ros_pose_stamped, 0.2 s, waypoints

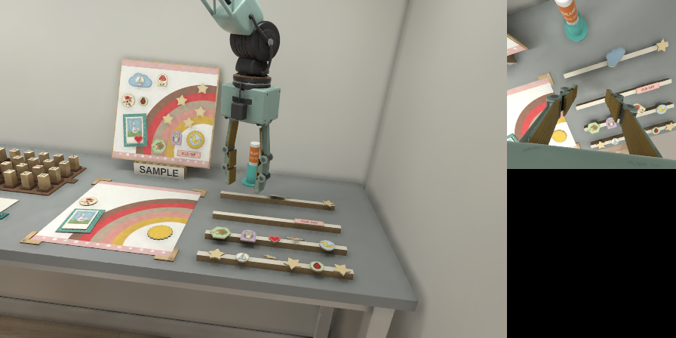R 607 -643 93, -1 -1 -100, -44 -90 2, 74. Camera -198 -687 464, 92 3 -39, 6 -99 8
pose: {position: {x: 0.6073, y: -0.6430, z: 0.0929}, orientation: {x: 0.974, y: -0.227, z: -0.006, w: 0.006}}
gripper: {position: 0.0745}

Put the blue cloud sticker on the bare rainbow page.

pose: {position: {x: 0.6405, y: -0.6910, z: 0.0929}, orientation: {x: 0.988, y: -0.154, z: 0.003, w: 0.018}}
